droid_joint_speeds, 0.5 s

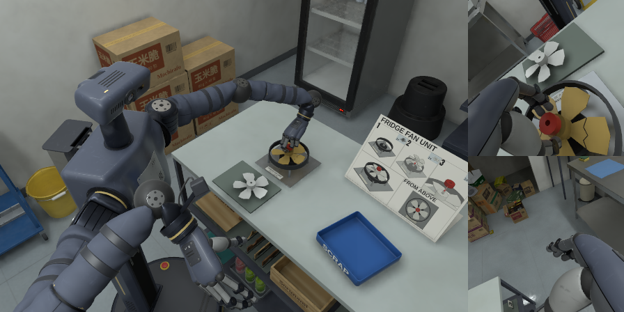R joints 149 68 -105 126 -100 97 -39, 469 -303 1320, 67 35 -66, 33 -93 -16, 96, tips 15 -12 123, 21 106 124, 4 106 125, -13 107 122, -28 104 102. L joints 81 54 -105 36 127 -103 -143, 481 520 907, 0 0 -100, 54 84 0, 38, tips 15 -21 124, 24 -73 125, 6 -73 125, -10 -40 66, -21 -39 60. Torso joints 726. Base. Camera 551 -647 1961, -19 70 -69, 97 23 -4

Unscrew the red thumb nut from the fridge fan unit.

[0.00, 0.00, 0.00, 0.00, 0.00, 0.00, 0.00, 0.00, 0.000, 0.000, 0.000, 0.000, 0.000, 0.000, 0.000, 0.000, 0.000, 0.000, 0.000, 0.000, 0.000, 0.000, 0.000, 0.00, 0.06, 0.02, 0.08, 0.02, 0.07, 0.10, 0.77, 0.000, -0.005, 0.000, 0.000, 0.013, 0.000, 0.000, 0.011, 0.000, 0.000, 0.000, 0.000, 0.000, 0.000, 0.000, 0.000, 0.000, 0.000, 0.000]
